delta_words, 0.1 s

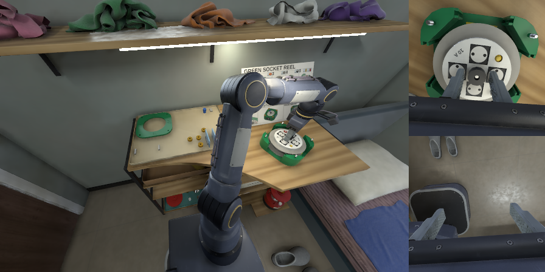R 419 467 -350, 0 100 0, 20 0 -98, 110. L 387 454 422, 0 100 0, -77 0 -64, 42. Base. Head 78 47. Camera 1309, 0 73 68, 100 0 0

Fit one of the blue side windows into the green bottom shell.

R right 0 L left 8 up 16 away 1 ccw 4 close 24 B500500500 E500500
